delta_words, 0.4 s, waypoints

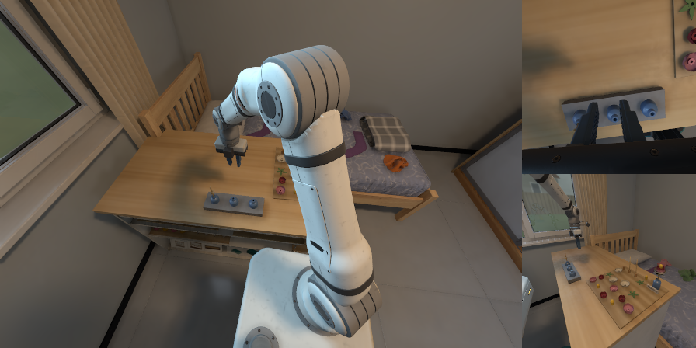R -109 561 490, 0 100 1, 98 0 -20, 26. Base. Camera 757, 0 79 61, 100 0 0

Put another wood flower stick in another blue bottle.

R right 114 down 1 away 91 tipaway 0
